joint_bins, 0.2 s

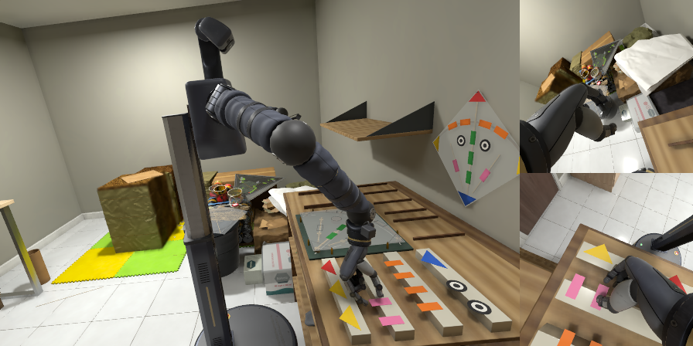R joints 52 69 -101 87 66 -61 -127, 353 -530 900, 39 -42 -82, -86 16 -49, 16, tips 14 25 125, 15 69 126, 6 44 74, -10 40 66, -21 39 59. L joints 70 77 -84 122 53 -108 134, 399 439 1144, 0 0 -100, 0 -100 0, 33, tips 15 -23 125, 24 -71 126, 6 -71 125, -10 -40 66, -21 -39 59. Torso joints 921. Base. Camera 19 -1043 1427, 15 95 -27, 98 -18 -11

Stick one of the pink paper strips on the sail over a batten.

127 124 128 120 130 130 125 42 128 128 128 128 128 128 128 128 128 128 128 128 128 128 128 128 128 128 129 128 127 129 87 128 128 128 128 128 128 128 128 128 128 128 128 128 128 128 128 128 128 128
